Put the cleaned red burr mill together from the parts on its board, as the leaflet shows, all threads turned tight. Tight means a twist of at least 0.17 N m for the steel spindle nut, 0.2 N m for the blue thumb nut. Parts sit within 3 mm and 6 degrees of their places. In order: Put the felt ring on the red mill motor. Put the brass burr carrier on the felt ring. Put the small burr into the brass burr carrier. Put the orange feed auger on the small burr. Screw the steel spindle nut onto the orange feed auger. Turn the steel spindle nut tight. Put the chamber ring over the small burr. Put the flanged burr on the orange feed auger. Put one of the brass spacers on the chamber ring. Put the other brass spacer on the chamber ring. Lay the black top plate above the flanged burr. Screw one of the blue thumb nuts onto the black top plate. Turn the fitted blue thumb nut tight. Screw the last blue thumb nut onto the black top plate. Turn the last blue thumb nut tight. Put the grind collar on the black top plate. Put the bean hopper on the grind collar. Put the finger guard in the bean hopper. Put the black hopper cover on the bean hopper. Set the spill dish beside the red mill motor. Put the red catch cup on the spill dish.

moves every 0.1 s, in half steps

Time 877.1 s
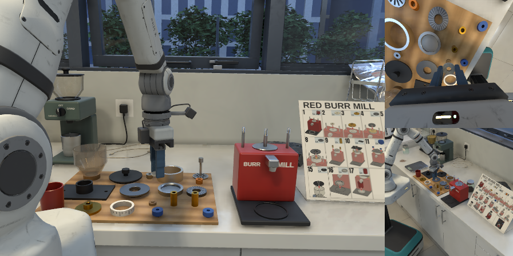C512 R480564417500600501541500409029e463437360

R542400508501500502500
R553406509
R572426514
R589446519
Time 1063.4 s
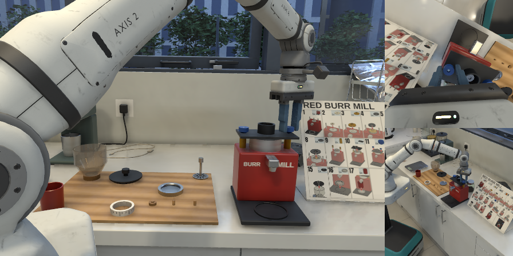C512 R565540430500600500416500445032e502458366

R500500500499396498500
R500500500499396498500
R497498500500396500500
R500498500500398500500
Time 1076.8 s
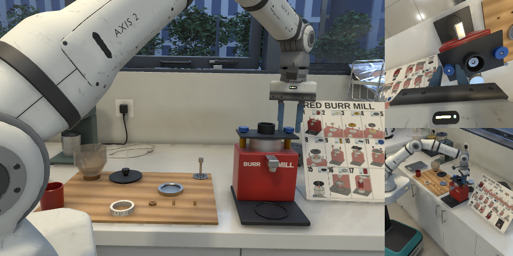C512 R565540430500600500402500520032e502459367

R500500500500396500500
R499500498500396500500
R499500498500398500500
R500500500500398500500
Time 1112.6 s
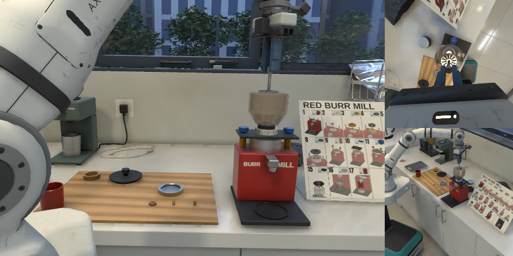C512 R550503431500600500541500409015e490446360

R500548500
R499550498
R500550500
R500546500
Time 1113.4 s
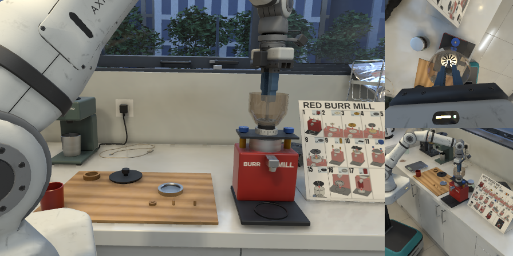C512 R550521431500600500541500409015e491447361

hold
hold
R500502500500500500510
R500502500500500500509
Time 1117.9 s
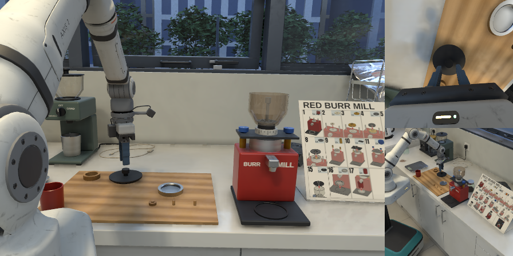C512 R449575459501600500541500409035e449458388

R502538499
R500530500
R500520500
R500510500
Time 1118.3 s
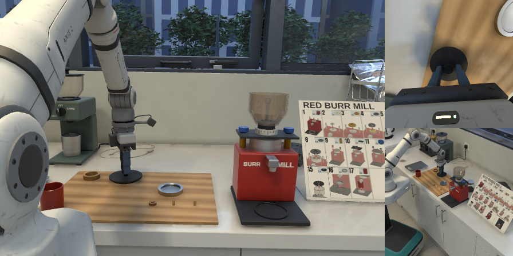C512 R449582459501600500541500409035e449461390

hold
R500500500
R500500500498500501479
hold
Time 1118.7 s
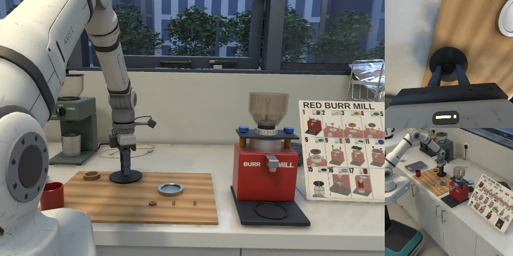C512 R449582459500600499541500409033e449461391

hold
hold
hold
hold
R500496500
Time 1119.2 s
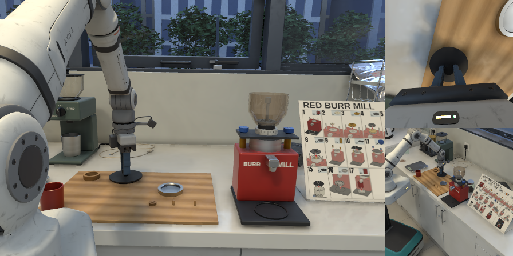C512 R449582459500600499541499409023e449462391

R500486500
R500476500
R500466500
R500464500
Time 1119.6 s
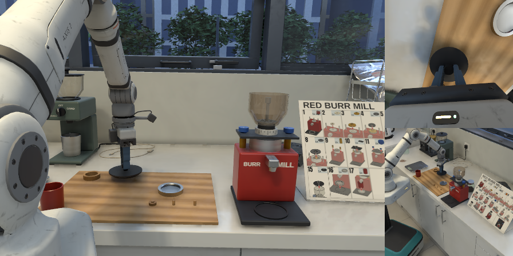C512 R449577459500600500541500409023e449459389

R500474500
hold
hold
hold
R508472497
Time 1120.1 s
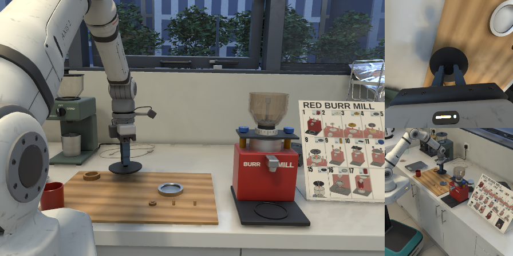C512 R449574459500600499541500409023e449458388

R516442495
R525414493
R528402493
R529396492500500500500
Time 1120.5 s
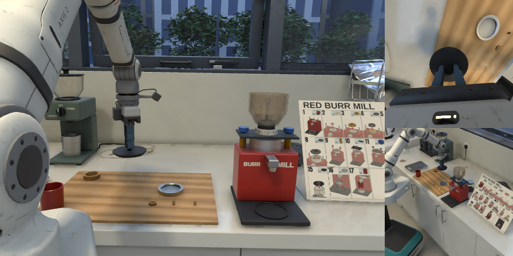C512 R454558458500600500541500409023e451450380

R528396490
R528396490
R532398492
R542404489
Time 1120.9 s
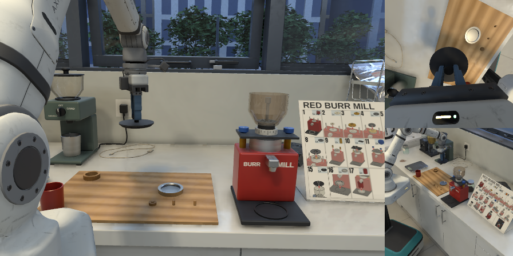C512 R461536456500600500541500409023e454442371

R554412485
R573430480
R588448476
R597462474
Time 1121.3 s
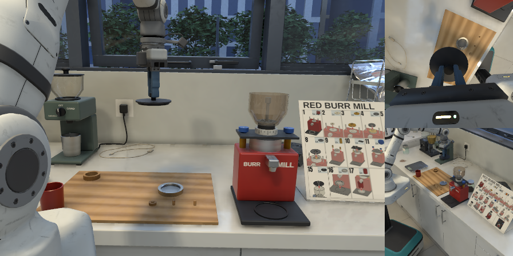C512 R476520452499600500541500409023e459438364

R600470471
R602474470
R603474472
R603474472
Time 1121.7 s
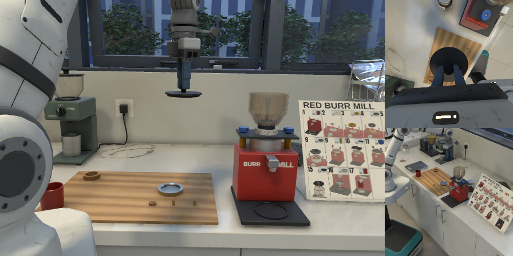C512 R498514445499600500541500409023e467437360

R600476471
R600474471
R600474471
R602478470
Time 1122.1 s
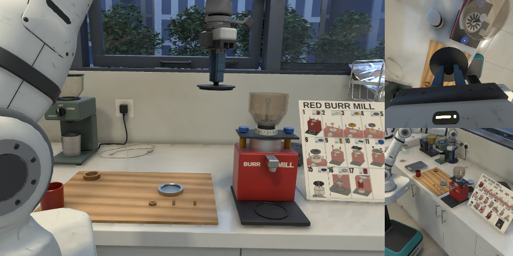C512 R519508439499600500541500409023e475439359

R602482470
R603490472
R601498473
R584504477
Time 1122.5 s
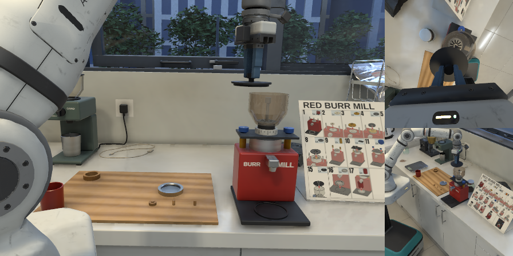C512 R542506433499600500541500409023e486443360

R560506483
R530504489
hold
R500498500
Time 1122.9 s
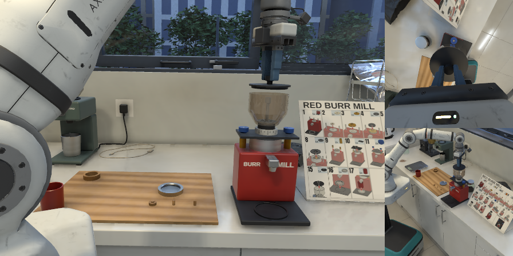C512 R550507430499600500541500409023e490446360

hold
hold
R498508501
R498516501502500499500
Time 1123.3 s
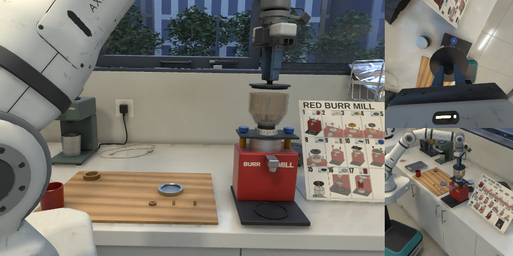C512 R550507430500600500541500409023e490446360

R500518500
R500512500
R500512500
R500512500
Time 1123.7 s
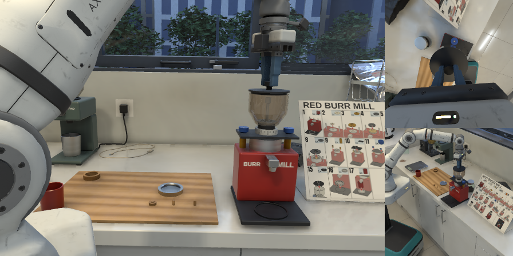C512 R550511430500600500541500409023e490446360

R500508500
hold
hold
R500502500500500500510
R500502500500500500509
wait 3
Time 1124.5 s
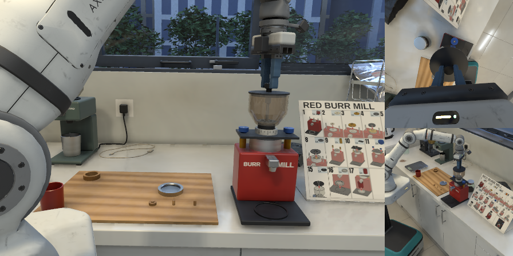C512 R550512430500600500541500409023e490446360

hold
hold
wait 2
R500498500
hold
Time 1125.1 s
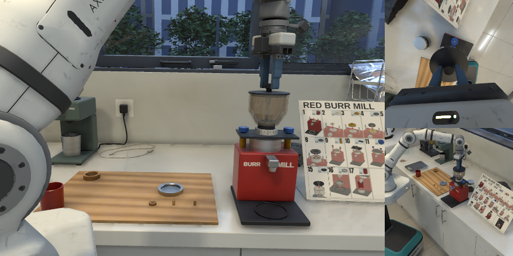C512 R550512431500600500541500409032e490446360

hold
R497472500
R493448501500498500540
R473452501502488496540
